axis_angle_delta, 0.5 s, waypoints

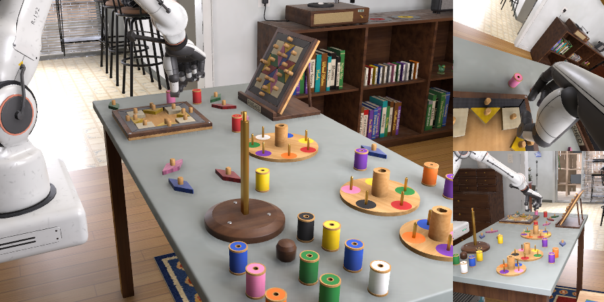R 572 462 816, 2 4 -100, 56 82 5, 13, tips 24 42 155, 25 91 157, 9 62 103, -14 57 90, -31 57 80. Base. Camera 75 -1003 1246, 38 85 -37, 91 -41 -1

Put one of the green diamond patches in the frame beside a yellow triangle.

position: 15.3 7.7 -1.6; rotation: -0.02 0.00 -1.00 5.8; gripper: 1.3; thumb: 0.0 0.0 0.0; index: 0.0 0.1 0.0; middle: 0.0 0.0 0.2; ring: 0.0 0.0 0.4; little: 0.1 -0.1 0.5
base: 0.0 0.0 0.0
